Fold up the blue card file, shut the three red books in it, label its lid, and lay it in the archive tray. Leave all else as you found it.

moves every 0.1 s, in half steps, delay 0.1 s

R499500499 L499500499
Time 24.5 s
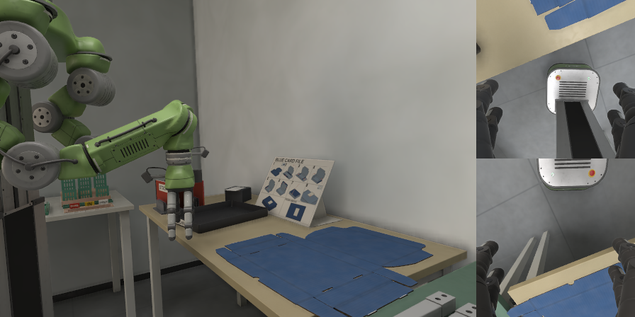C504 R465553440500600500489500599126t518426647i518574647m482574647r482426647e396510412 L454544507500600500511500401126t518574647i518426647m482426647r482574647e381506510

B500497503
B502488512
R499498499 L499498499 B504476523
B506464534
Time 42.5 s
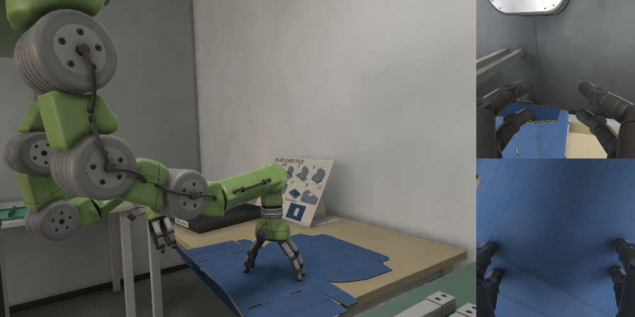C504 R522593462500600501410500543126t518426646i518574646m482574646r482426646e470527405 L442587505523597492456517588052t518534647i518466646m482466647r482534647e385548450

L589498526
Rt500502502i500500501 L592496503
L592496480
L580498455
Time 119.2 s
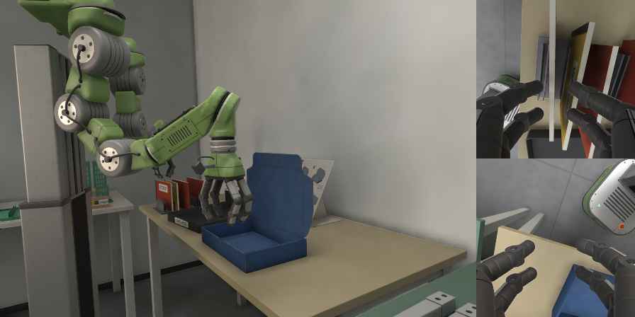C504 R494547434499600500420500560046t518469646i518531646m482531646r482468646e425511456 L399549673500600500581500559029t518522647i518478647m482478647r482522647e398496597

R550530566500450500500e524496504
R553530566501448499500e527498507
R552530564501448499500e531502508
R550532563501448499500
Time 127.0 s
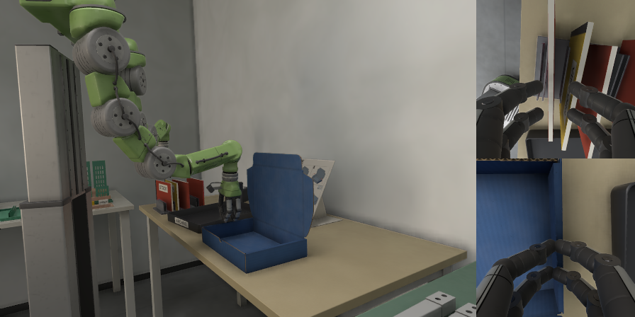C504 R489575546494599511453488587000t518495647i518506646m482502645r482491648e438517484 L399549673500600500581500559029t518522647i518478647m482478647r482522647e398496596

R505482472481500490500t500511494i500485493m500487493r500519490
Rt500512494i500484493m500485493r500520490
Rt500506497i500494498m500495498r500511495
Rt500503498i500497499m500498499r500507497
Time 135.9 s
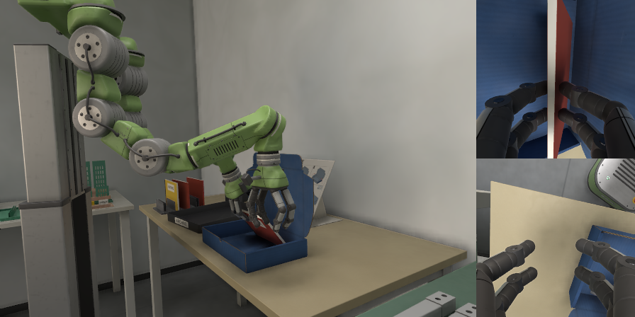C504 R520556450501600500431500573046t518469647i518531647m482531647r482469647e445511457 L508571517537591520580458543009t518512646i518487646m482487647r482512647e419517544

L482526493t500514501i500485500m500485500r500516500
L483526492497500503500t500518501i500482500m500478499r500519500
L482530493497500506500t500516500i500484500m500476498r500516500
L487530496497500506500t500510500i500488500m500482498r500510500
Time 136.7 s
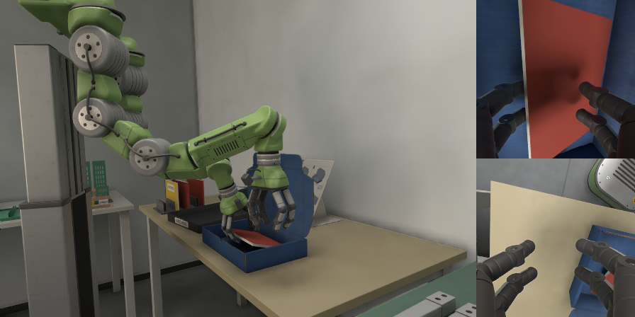C504 R520556450501600500431500573046t518469647i518531647m482531647r482469647e444511457 L503584515529594516583467545056t518534646i518462646m482463646r482534646e419519544

L496536501493500510500i500502501m500504501
L483522495496500507500i500504501
L474498489
L477456500m500503500
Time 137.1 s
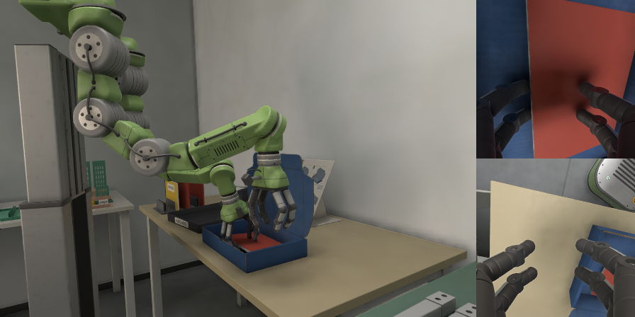C504 R520556450501600500431500573046t518469647i518531647m482531647r482469647e444511457 L500589513524596514585472546053t518534646i518465647m482466647r482534646e419519544

L483422520m500501500
L481428560499500501500m500499500
L474452598499498504500
L472466615497498506500
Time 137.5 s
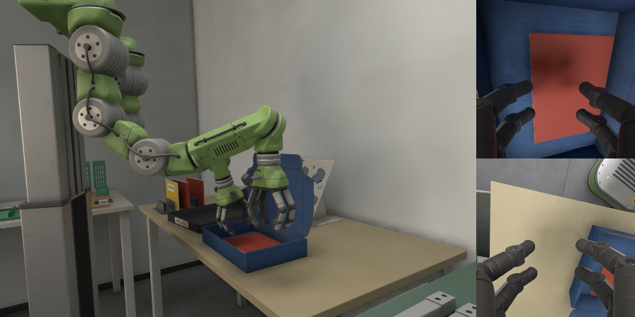C504 R520556450501600500431500573046t518469647i518531647m482531647r482469647e444511457 L496575525523596513585474546052t518534646i518466647m482467647r482534646e412519550

L472468618497498506500
L472468618499498504500
L472470618500498506500
L472470618500498506500
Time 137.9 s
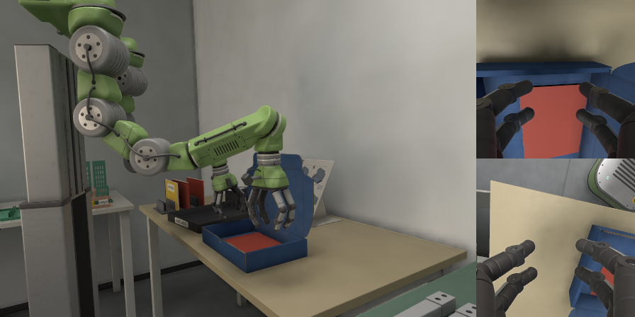C504 R520556450501600500431500573046t518469647i518531647m482531647r482469647e445511457 L490569550520598510585478548052t518534646i518466647m482466647r482534646e403519556

L472470618499498504500
L470470616499498504500
Re501502501 L469470618500498506500e499482504
Re503504500 L470468619500498506500e509480506
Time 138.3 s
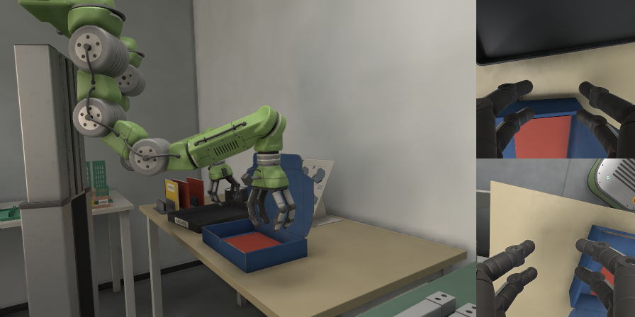C504 R520556450501600500431500573046t518469647i518531647m482531647r482469647e445511457 L484562575516598508585482549052t518534646i518466647m482466647r482534646e399516557

L472468618500500506500
L470470616500500506500
L470470619500498506500
L472470618500498506500
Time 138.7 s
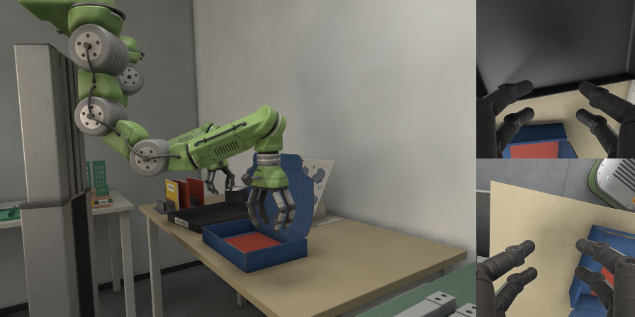C504 R520556450501600500431500573046t518469647i518531647m482531647r482469647e445511457 L479556600513599506585486550052t518534646i518466647m482466647r482534646e404513561

L470468616499498504500
L470468616499498504500
L470468616500498506500
L466470615500498506500
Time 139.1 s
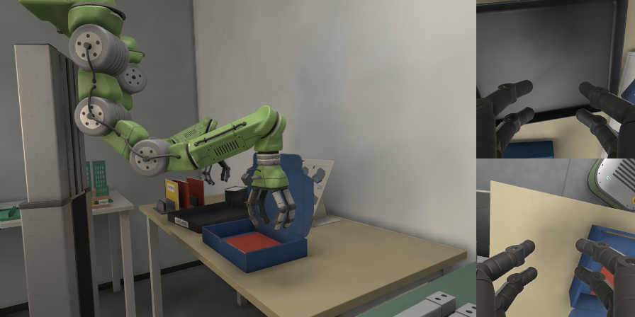C504 R520556450501600500431500573046t518469647i518531647m482531647r482469647e445511457 L473549625510599505585489551052t518534646i518466647m482466647r482534646e412508571

L458474609500498506500
L440484596499498504500
L422494580499500504500
L410502569499500504500
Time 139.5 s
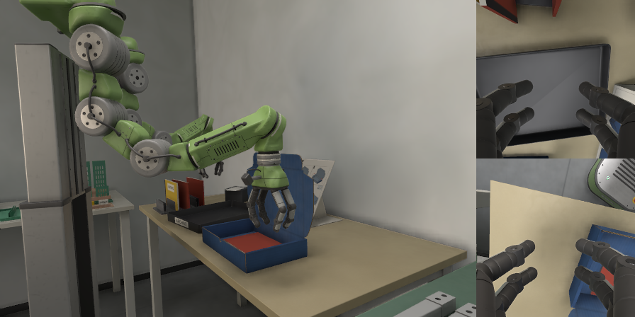C504 R520556450501600500431500573046t518469647i518531647m482531647r482469647e445511457 L460546646506600503585493552052t518534646i518466647m482466647r482534646e414503583

L406504562501498504500
L407504561501498504500
L409504562499498504500
L407506563499498504500
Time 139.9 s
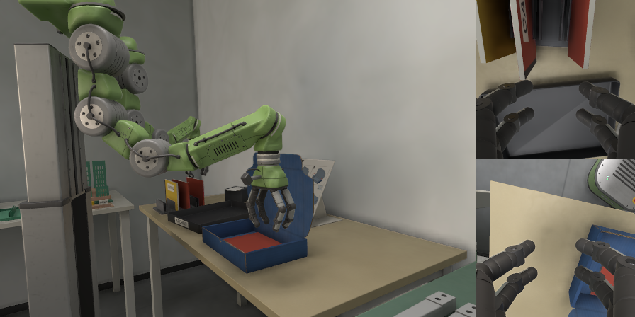C504 R520556450501600500431500573046t518469647i518531647m482531647r482469647e445511457 L440547660504600501585496553052t518534646i518466647m482466647r482534646e410501589

L406506562499500504500
L406506562500500506500
L413504558500498506500
L447502535
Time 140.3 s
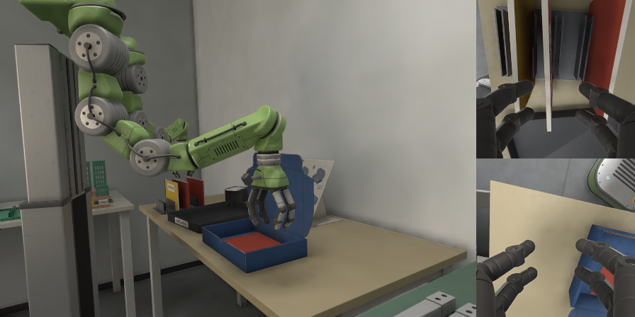C504 R520556450501600500431500573046t518469647i518531647m482531647r482469647e445511457 L421549674501600500584499554052t518534646i518466647m482466647r482534646e405497599

L482500510
hold
hold
hold
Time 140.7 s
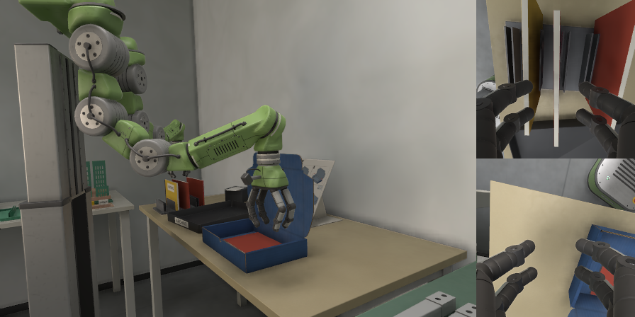C504 R520556450501600500431500573046t518469647i518531647m482531647r482469647e445511457 L418549676500600500584500554052t518534646i518466647m482466647r482534646e405497600

hold
L499498496
hold
L499498496
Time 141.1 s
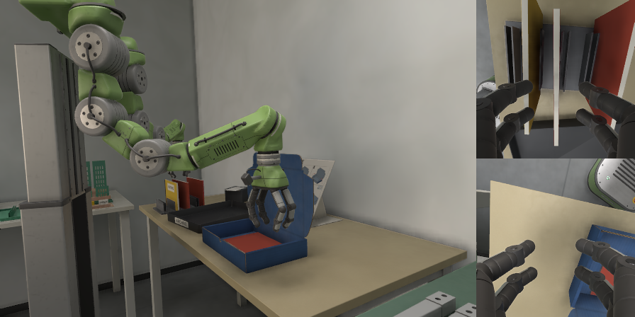C504 R520556450501600500431501573046t518469647i518531647m482531647r482469647e445511457 L418549675500600500584500554052t518534646i518466647m482466647r482534646e405497600

hold
hold
L500502500499500501500t500498500i500502500m500503500r500498500
L501508501497498503500t500495500i500505500m500506500r500495500
L500512500497498503500i500505500
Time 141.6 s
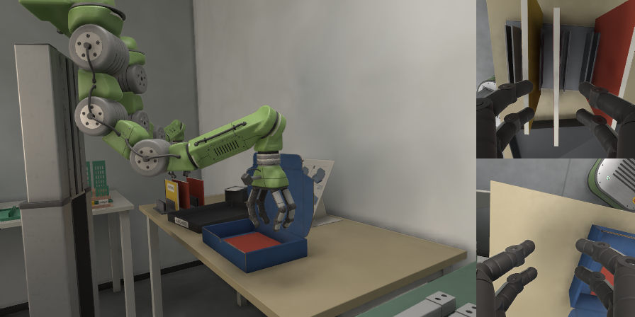C504 R520556450501600500431500573046t518469647i518531647m482531647r482469647e445511457 L419550675499600499584501554049t518532647i518467647m482468647r482532646e405497601

L499512499t500495500i500505500m500506500r500495500
L499510499500500503500t500495500i500505500m500506500r500495500
L500508497499500504500t500495500i500505500m500506500r500495500
L500508497497500503500t500495500i500505500m500506500r500495500
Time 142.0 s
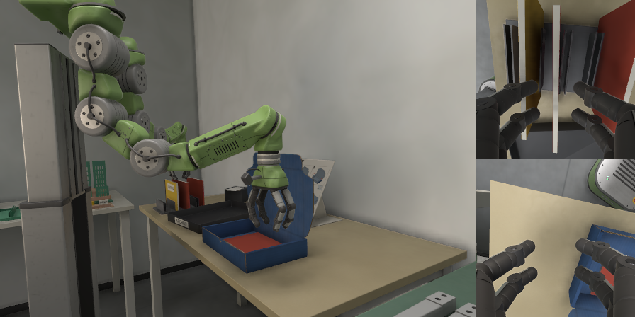C504 R520556450501600500431500573046t518469647i518531647m482531647r482469647e445511457 L419553675497600498584504554037t518526647i518473647m482475647r482526646e406498601

L499510499497500503500t500495500i500505500m500506500r500495500
L499514499499500504500t500495500i500505500m500506500r500495500
L499518499497500506500t500495500i500505500m500506500r500495500
L499516499497500506500t500495500i500505500m500506500r500495500
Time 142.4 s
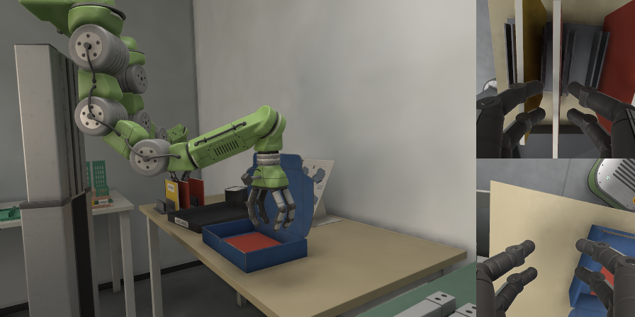C504 R520556450501600500431500573046t518469647i518531647m482531647r482469647e445511457 L419556675493600495584508554025t518520646i518479647m482482647r482521646e407498603

L500516497499500504500t500495500i500505500m500506500r500495500
L500516497497500503500t500495500i500505500m500506500r500495500
L499512499497500503500t500495500i500505500m500506499r500495500
L499504499t500495500i500505500m500506499r500495500
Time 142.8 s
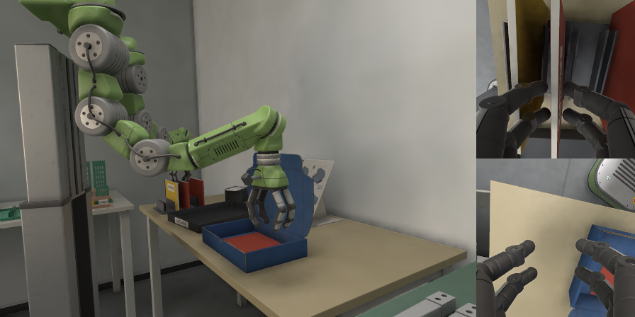C504 R520556450501600500431500573046t518469647i518531647m482531647r482469647e445511457 L419560676490599493583512554013t518514646i518484647m482488647r482515646e408498604

Lt500495500i500505500m500506500r500495500
Lt500495500i500506500m500501500r500495500
Lt500501500i500506500r500495500
Lt500499499i500502499m500504498r500498499
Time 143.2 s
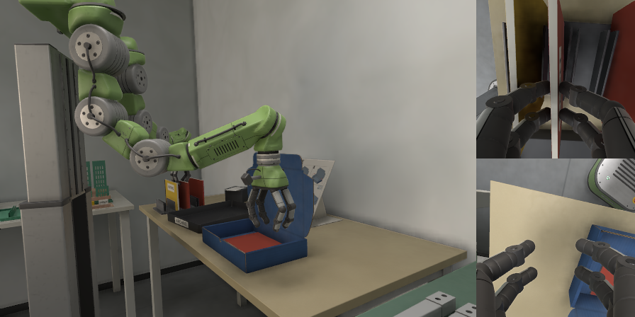C504 R520556450501600500431500573046t518469647i518531647m482531647r482469647e445511457 L419560675490599493583512554006t518510647i518489648m482490647r482511647e408498604

L499494499t500488494i500518491m500521490r500483492
L499466499t500476487i500531480m500535479r500468480
L499434499t500469481i500540471m500542469r500459470
L500416497i500539472m500540470
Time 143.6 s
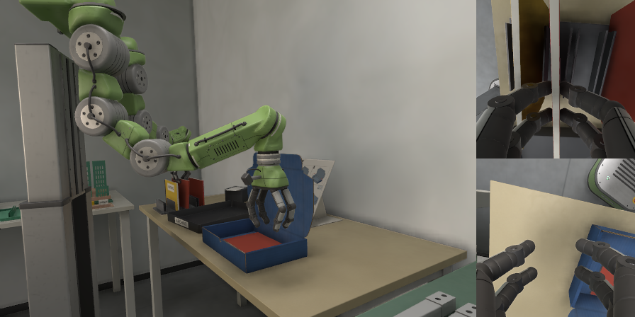C504 R520556451501600500431501573046t518469647i518531647m482531647r482469647e445511457 L419553676490599493583512554002t518509646i518491646m482493646r482510646e408495604

L506418489499500501500
L532442459497500506500
L560472427494500509500
L575488411493500510500
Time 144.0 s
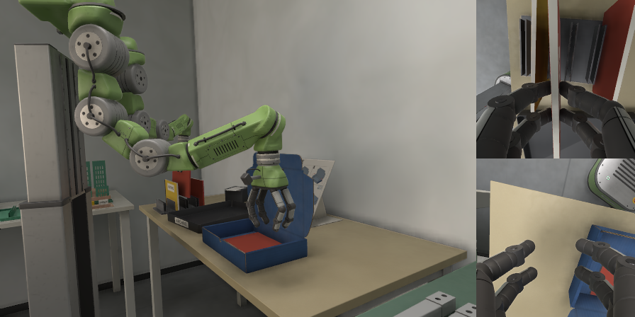C504 R520556450501600500431501573046t518469647i518531647m482531647r482469647e445511457 L426541667487599492583515554001t518508646i518491646m482493646r482510646e411491600

L579494407492500511500
L578498406492500511500
L577500404492500509500
L577500404493500507500
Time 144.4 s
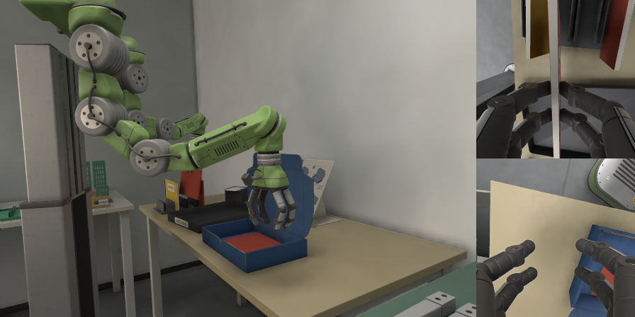C504 R520556450501600500431500573046t518469647i518531647m482531647r482469647e445511457 L443541647479597487581524553001t518508646i518491646m482493646r482510646e416489589

L575498403493500507500
L572498400
L568498396499502499500
L561498395503502491500
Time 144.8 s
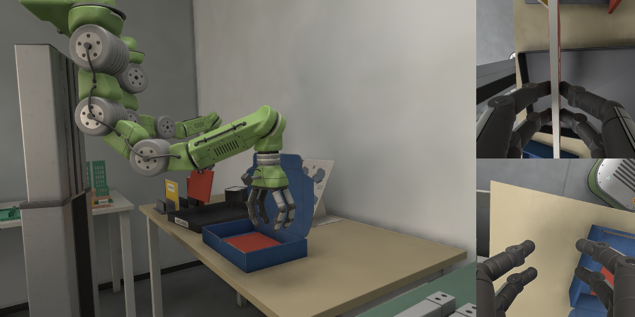C504 R520556450501600500431501573046t518469647i518531647m482531647r482469647e445511457 L458541626476596486581528552001t518508646i518491646m482493646r482510646e419488580

Re503502500 L557498390505502486500e481508442
L552498389508502483500
L551498388510502481500
L551500388510502479500
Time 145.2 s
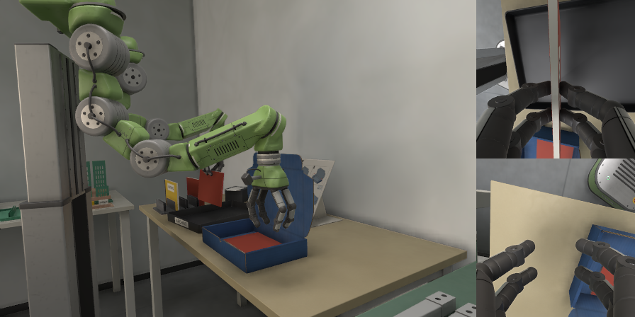C504 R520556450501600500431500573046t518469647i518531647m482531647r482469647e445512457 L471541603487599493584515552001t518508646i518491646m482493646r482510646e414493568

L549500389510502479500e474540461
Re503496500 L549500389510502479500e478534468
L549500389510502479500e486530475
L551500388510502479500
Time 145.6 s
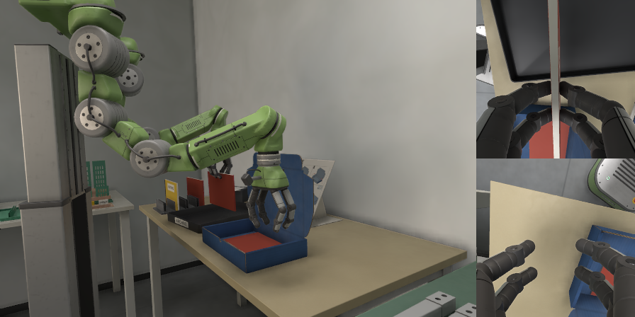C504 R520556450501600500431501573046t518469647i518531647m482531647r482469647e445512457 L482541580503600502586497551001t518508646i518491646m482493646r482510646e409501560

L549500386510502479500
L551498388510502479500
L549500389510502479500
L549498389510502479500
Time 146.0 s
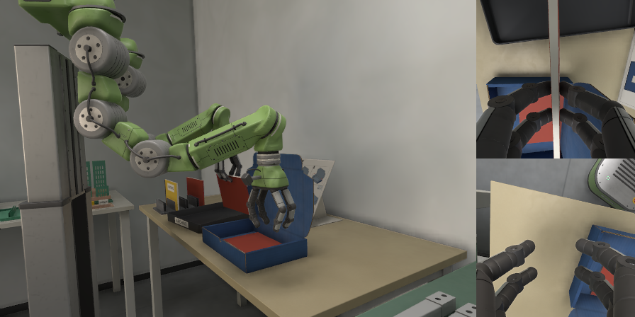C504 R520556450501600500431500573046t518469647i518531647m482531647r482469647e445512457 L494542556517598510585480549001t518508646i518491646m482493646r482510646e411507556

L551498388510504479500
L551498388510504479500
L548502390510502479500
L544518406508502483500
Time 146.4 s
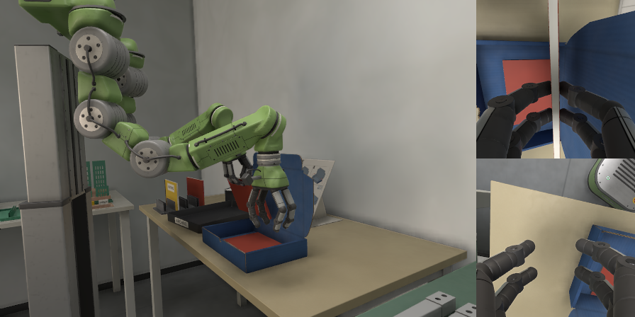C504 R520556450501600500431500573046t518469647i518531647m482531647r482469647e445512457 L505542533531593518582464545001t518508646i518491646m482493646r482510646e418509549

L540538427505502486500
L532554456
L522562477
L518566490
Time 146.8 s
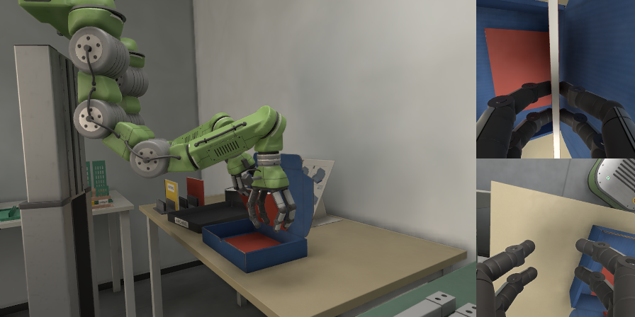C504 R520556450501600500431500573046t518469647i518531647m482531647r482469647e445512457 L513553522536591521580459543001t518508646i518491646m482493646r482510646e423512544

L515562493
L508536497
L501510499500502497500m500539472
hold
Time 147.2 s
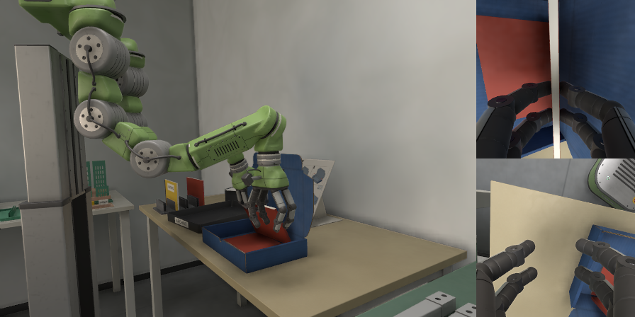C504 R520556450501600500431500573046t518469647i518531647m482531647r482469647e445512457 L515562521536591520580458543001t518508646i518491646m482493646r482510646e424514543

hold
hold
hold
L497500503
L497500506
